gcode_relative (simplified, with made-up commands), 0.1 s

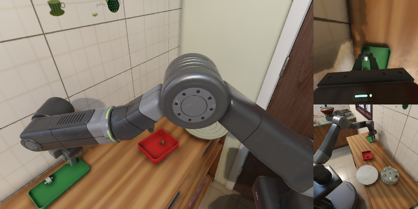R 820 -1 35, 21 -7 -98, -92 31 -22, 21. Base. Camera 426 297 520, 20 -80 -57, -97 -22 -3

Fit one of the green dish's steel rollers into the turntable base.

G91 G1 X-12.7 Y-13.9 Z8.0 A0.4 B0.2 C-3.8 S0.5
